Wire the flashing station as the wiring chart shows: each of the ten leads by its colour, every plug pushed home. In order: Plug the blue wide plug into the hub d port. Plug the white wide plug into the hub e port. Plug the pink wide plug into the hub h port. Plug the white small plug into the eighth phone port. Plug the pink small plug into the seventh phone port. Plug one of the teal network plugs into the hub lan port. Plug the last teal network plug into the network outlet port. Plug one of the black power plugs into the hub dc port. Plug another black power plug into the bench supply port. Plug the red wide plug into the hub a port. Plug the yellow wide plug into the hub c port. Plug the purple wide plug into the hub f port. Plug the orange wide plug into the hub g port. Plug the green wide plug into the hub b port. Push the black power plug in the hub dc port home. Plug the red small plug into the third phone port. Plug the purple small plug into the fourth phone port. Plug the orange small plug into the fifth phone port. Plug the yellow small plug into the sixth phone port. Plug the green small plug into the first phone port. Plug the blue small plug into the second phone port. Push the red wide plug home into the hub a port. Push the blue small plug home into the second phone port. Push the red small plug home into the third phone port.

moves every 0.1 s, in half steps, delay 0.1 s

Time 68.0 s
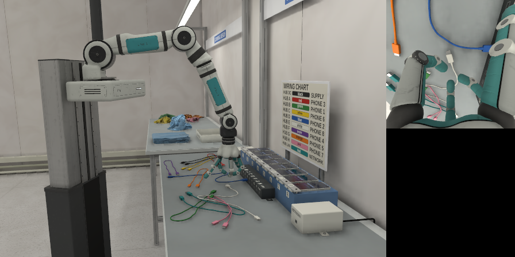C509 R538613613499600501568501426031t500477632i613463629m513519633r486519633l390465632e490461607

R495498466 B496517500
R496496464 B496517500
R497498466 B496517500
R497498466 B496517500
R496498464 B497516500
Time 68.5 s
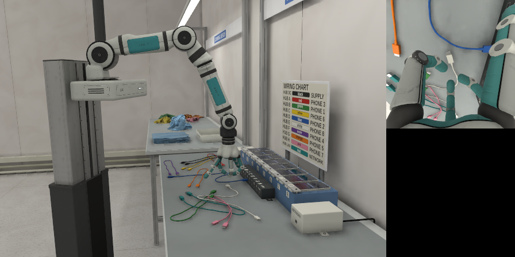C509 R538613614499600501568501426031t500477632i613463629m513519633r486519633l390465632e491460611

R496498464 B497516500
R496498464 B496516500
R497498468 B496516500
R495498468 B497516500
R497498468 B497516500
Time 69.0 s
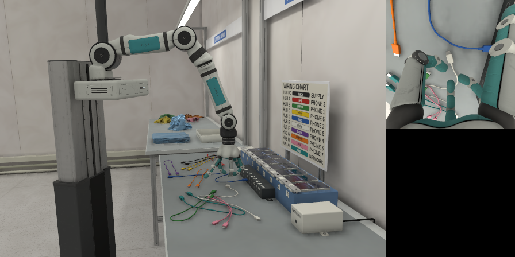C509 R538613614499600501568501426031t500477632i613463629m513519633r486519633l390465632e492460614

R497498466 B496516500
R495498468 B496515500
R495496470 B497515500
R497498468 B497514500
R499498470 B497514500
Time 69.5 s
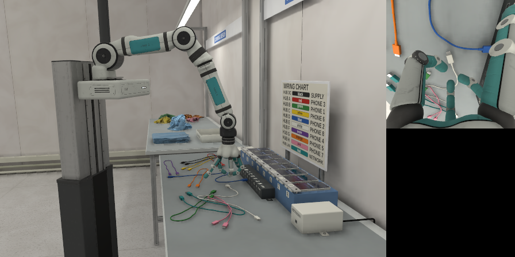C509 R538613614499600501568501426031t500477632i613463629m513519633r486519633l390465632e492460617

R497498472 B497514500
R497498472 B497513500
R495498474 B497512500
R495498472 B497512500
R497498474 B497512500
